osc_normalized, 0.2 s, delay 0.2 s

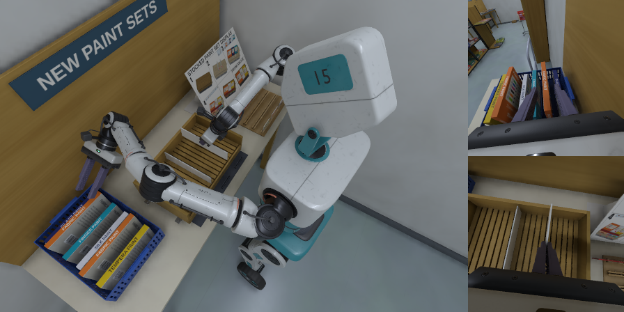R 468 57 146, 43 7 -90, 16 -99 0, 3. L 585 506 222, -13 81 -57, 99 15 0, 45. Base. Camera 9 481 1057, 30 -43 -85, -77 -64 5

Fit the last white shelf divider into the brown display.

[0.012, 0.004, -0.053, 0.000, 0.000, 0.000, 1.00, 0.000, 0.000, 0.000, 0.000, 0.000, 0.000, 0.30, 0.000, 0.000, 0.000]
